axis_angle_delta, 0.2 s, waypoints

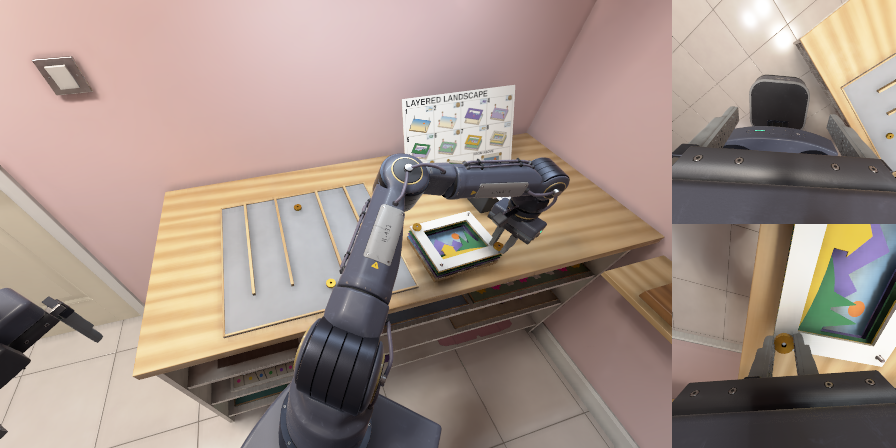R -180 -697 76, 0 0 -100, 87 -49 0, 23. L 377 -12 292, 0 0 -100, 0 -100 0, 110. Base. Head -64 48. Camera 5 -74 691, 29 -61 -74, -90 -43 0

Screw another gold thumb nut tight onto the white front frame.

right position: -0.1 0.0 0.0; rotation: 0.02 0.01 -1.00 2.5; gripper: 3.3
left position: 0.0 0.0 0.0; rotation: -0.06 -1.00 0.02 0.1
base: 0.0 0.0 0.0
head: 0.1 0.0
